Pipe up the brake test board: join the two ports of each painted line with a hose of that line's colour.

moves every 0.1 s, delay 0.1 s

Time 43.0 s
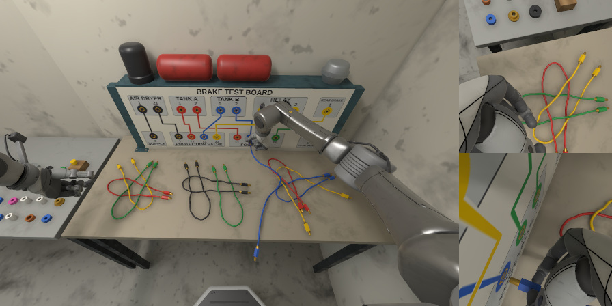C548 R527650402441572536577564496001t518539621i519563623m507549566r489547559e588590315 L390618329571556543562422500012t516469622i518429623m507453580r489457571e347577224 E499547

R503498500t497514493m500499501r500500501
Rt497514494
Rt497514494
Rt497514494m500500501
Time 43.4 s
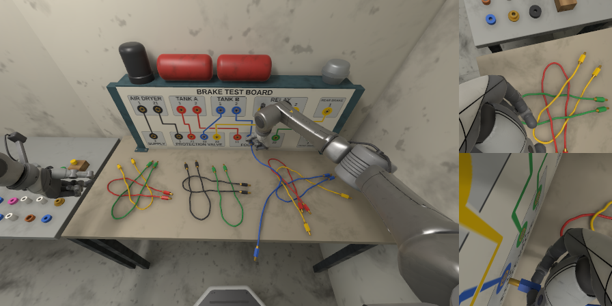C548 R527650402441572536577564496001t518539621i520563624m507549567r489547559e589590315 L390618329571556543562422500012t516469622i518429623m507453580r489457571e347577224 E499547

R501499499t497514494
R501499499500501500500t497514494r500499501
R501499501t497514494
R501500503500501501500t497514494
R501500503500501501500t497514494i501489495
R501499503t497513494
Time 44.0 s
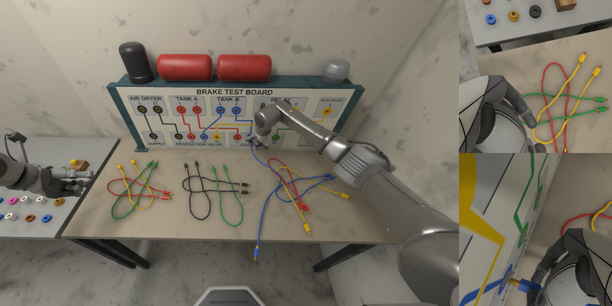C548 R528650403441572537576564495001t518539621i520563624m507549568r489546560e588590316 L390618329571556543562422500012t516469622i518429623m507453580r489457571e347577224 E499547

R501499503t497514494
R501499503t497514494
R501499503500500500500t497514494
R502498503t497514494
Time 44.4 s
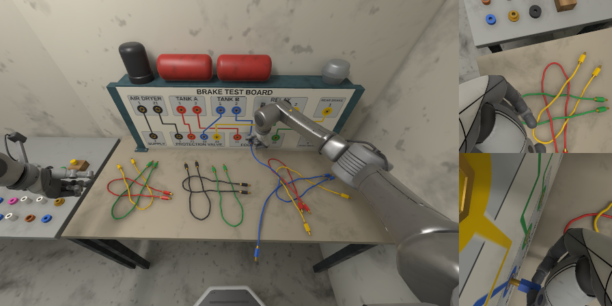C548 R527650405441572537576565495001t518538621i519563623m507549568r489546560e586589317 L390618329571556543562422500012t516469622i518429623m507453580r489457571e347577224 E499547

Rt497514494
R501499501t498517492i503486493
Rt498520491i503483491
Rt499523489i504480489
